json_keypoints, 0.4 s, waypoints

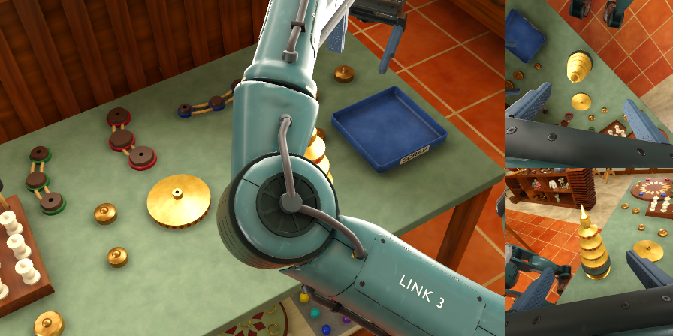R 448 -186 290, -5 86 -51, 100 7 2, 110. L 417 4 417, 0 0 -100, 0 100 0, 110. Base. Camera 195 504 891, 35 -54 -77, -87 -49 -5
{"right": {"points": [453.9, -288.8, 351.3, 383.0, -190.2, 289.1, 512.7, -181.3, 291.1]}, "left": {"points": [416.5, 4.1, 537.0, 416.5, 69.1, 417.1, 416.5, -60.9, 417.0]}, "base": [0.0, 0.0, 0.000]}

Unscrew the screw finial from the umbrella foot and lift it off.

{"right": {"points": [456.8, -281.4, 347.4, 384.7, -182.5, 287.0, 514.4, -173.3, 287.1]}, "left": {"points": [416.4, 4.1, 537.3, 416.4, 69.0, 417.2, 416.4, -61.0, 417.3]}, "base": [0.0, -0.1, 0.000]}
